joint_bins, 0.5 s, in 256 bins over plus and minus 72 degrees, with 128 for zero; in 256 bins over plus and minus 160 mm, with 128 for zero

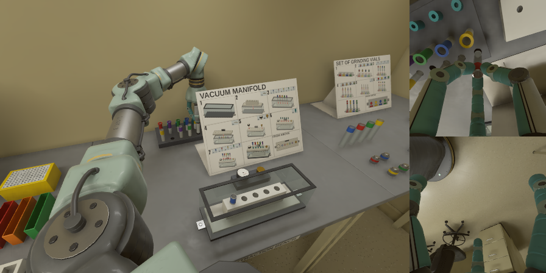R joints 163 66 -128 102 -123 153 -130, 333 -429 335, 0 0 -100, 14 -99 0, 142, tips 0 -84 145, 73 42 146, -72 42 146. L joints 95 67 -86 56 -135 121 -63, 479 622 103, 0 0 -100, 98 -19 0, 10, tips 0 13 146, 11 -6 146, -11 -6 146. Torso joints 311. Base. Head 51 36. Camera 79 69 511, 50 63 -59, 78 -62 0

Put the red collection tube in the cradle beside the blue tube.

128 128 128 128 128 128 128 255 128 128 128 128 128 128 128 128 128 175 133 97 138 114 162 107 0 128 128 128 128 128 128 128 128 128 128 128 128 128 128 128
